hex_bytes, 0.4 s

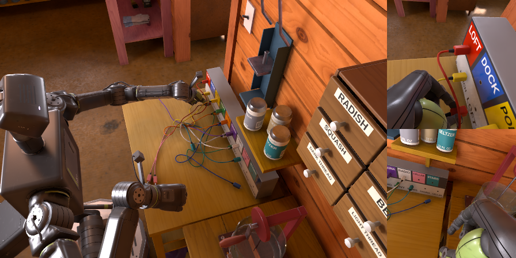R -52 871 436, -2 93 37, 100 0 5, 12, tips 15 28 125, 15 65 125, 6 44 74, -10 41 66, -22 39 59. L 67 1072 1015, 69 72 -2, 33 -34 -88, 2, tips 16 -34 124, 16 -57 126, 7 -45 62, -10 -43 56, -22 -42 51. Base. Camera 1125, 1 78 62, 100 -1 0

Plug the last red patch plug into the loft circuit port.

800800800800800800E058008008008008008008008008008008008008008008008158018267A981285EFFF800800800800800800800800800800800800800800800800800800
